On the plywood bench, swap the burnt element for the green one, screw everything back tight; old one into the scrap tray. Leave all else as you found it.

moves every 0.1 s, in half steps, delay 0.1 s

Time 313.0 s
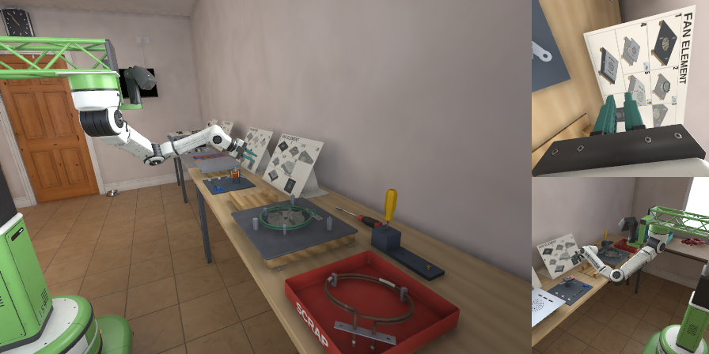C517 R477575595575558533553418523017e351558573

B478549500
B478548500
B478548499
B479548499
B479548500
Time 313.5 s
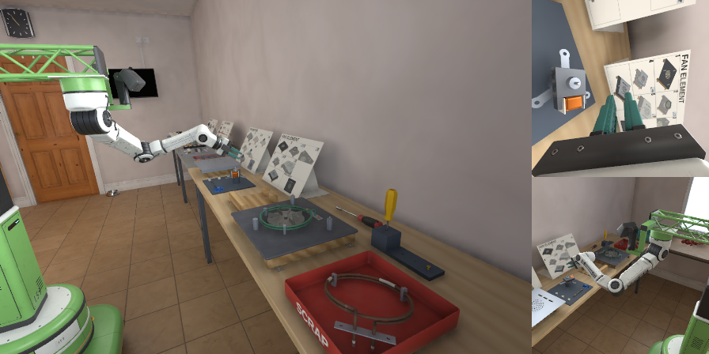C517 R457575613575558533553418523017e334558589

B478547500
B478547500
B479547500
B480546500
B480545500
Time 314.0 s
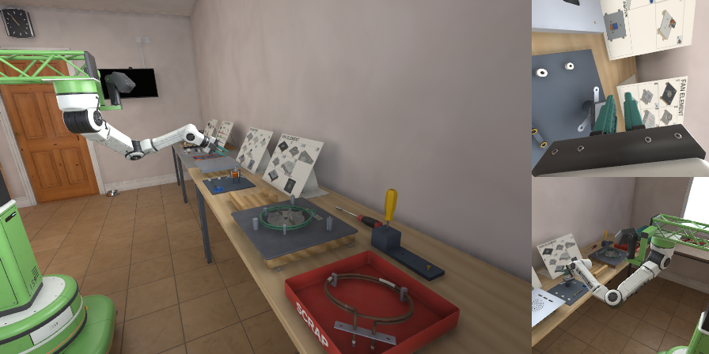C517 R436575632575558533553418523017e312558608

B480544499
B481543499
B481542500
B481541500
B482540500
